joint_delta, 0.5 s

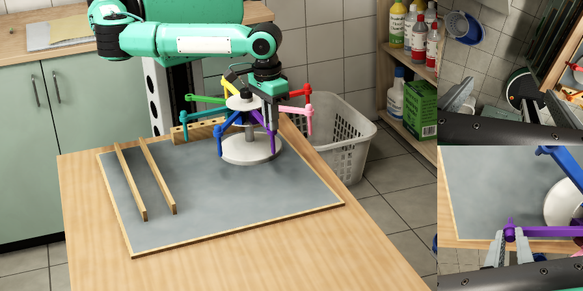R joints 98 17 -96 66 -83 89 -42, 722 -78 1025, 2 0 -100, -100 -2 -2, 16. L joints 131 52 -109 91 -65 104 -142, 568 349 1238, 0 0 -100, 0 -100 0, 110. Torso joints 625. Base. Camera 2109 -820 1794, -81 35 -46, 44 89 -9

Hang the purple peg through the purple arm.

R499501499503499499501514 L501500500500500501500500 B500500500
